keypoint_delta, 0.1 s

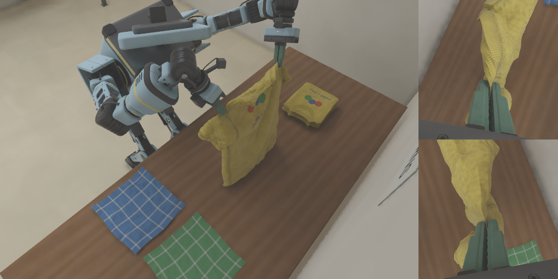R 63 692 646, 53 85 3, 59 -34 -73, 2. L 273 691 880, -3 82 -58, -80 32 50, 2. Base. Camera 1903, 3 79 61, 100 -4 0

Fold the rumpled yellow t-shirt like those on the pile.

R499499501503499495497502502 L499499501504499497497502501 B443505501
